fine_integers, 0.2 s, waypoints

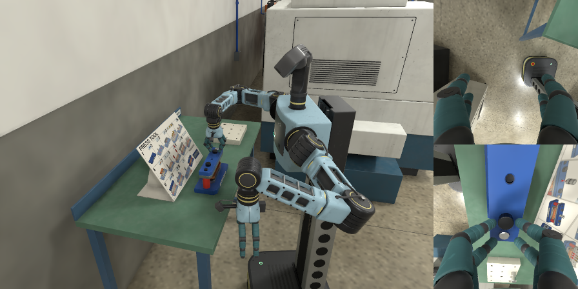R 389 -208 1002, -3 -18 -98, 99 -17 0, 29, tips 18 -23 131, 19 23 131, -19 22 131, -19 -23 131. L 299 481 1080, 0 0 -100, 0 -100 0, 112, tips 19 66 131, 19 -66 131, -19 -66 131, -19 66 131. Base. Camera 379 1137 1738, 0 -88 -47, -100 1 -3
38867,-20773,100227,23060,19464,-2031,2916,1818,-2252,13112,1857,2284,13124,-1857,2233,13111,-1857,-2260,13088,29909,48148,108041,31412,-4,-29,11170,1859,6608,13105,1857,-6608,13104,-1857,-6607,13105,-1857,6610,13104,0,0,0

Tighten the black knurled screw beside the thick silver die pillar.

39397,-20792,100098,19543,22759,-1732,2881,1822,-2257,13109,1857,2293,13118,-1857,2217,13117,-1857,-2269,13088,29901,48138,108048,31414,-3,-23,11170,1859,6610,13104,1857,-6608,13104,-1857,-6608,13104,-1857,6614,13101,9,-22,-3
